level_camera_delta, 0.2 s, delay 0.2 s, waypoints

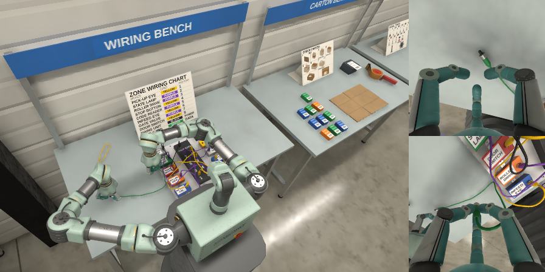R -164 1144 698, 0 100 0, 75 0 -66, 8, tips 0 -12 146, 10 6 146, -11 6 146. L -369 1268 601, 0 100 1, 4 -1 100, 30, tips 0 23 132, 20 -11 133, -20 -12 133. Base. Camera 1332, 7 77 63, 100 -9 0

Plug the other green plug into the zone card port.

R500500500499499500492t500517491i480487486m520487486 L500499500500500500501t500500500i499499499m499500500 B500501500
